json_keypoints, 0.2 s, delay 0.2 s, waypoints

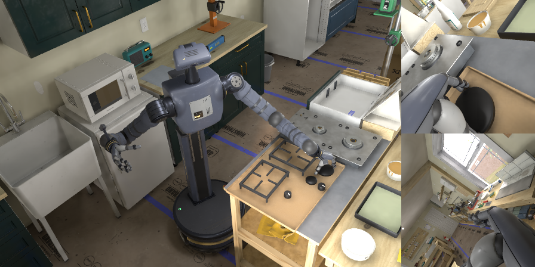R 327 -440 1259, 67 74 7, 74 -67 -1, 96, tips 15 -12 123, 21 106 124, 4 106 125, -13 107 122, -28 104 102. L 580 472 878, 0 1 -100, -7 -100 -1, 96, tips 15 11 123, 24 -104 125, 6 -105 125, -10 -40 66, -22 -39 60. Base. Camera 1506 -578 2269, -72 29 -63, 45 89 -11
{"right": {"points": [247.4, -529.5, 1251.0, 284.3, -401.7, 1259.9, 370.6, -479.2, 1259.0], "thumb": [14.9, -12.0, 123.1], "index": [21.1, 105.6, 124.2], "middle": [3.9, 106.3, 125.3], "ring": [-12.6, 106.7, 121.6], "little": [-28.1, 104.3, 102.2]}, "left": {"points": [579.8, 470.3, 997.5, 575.5, 414.1, 876.8, 584.1, 529.7, 878.3], "thumb": [15.0, 10.7, 123.5], "index": [23.6, -104.3, 124.8], "middle": [6.0, -104.7, 125.1], "ring": [-9.8, -40.5, 65.7], "little": [-21.6, -39.1, 59.7]}, "base": [0.0, 0.0, 0.000]}

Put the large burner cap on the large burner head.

{"right": {"points": [247.5, -529.8, 1251.0, 284.4, -402.0, 1259.9, 370.7, -479.5, 1259.1]}, "left": {"points": [579.4, 470.0, 998.1, 575.6, 417.4, 877.3, 583.7, 526.4, 879.0], "thumb": [15.0, 4.7, 124.5], "index": [23.6, -99.3, 125.8], "middle": [6.0, -99.7, 125.1], "ring": [-9.8, -40.5, 65.4], "little": [-21.1, -39.3, 59.4]}}
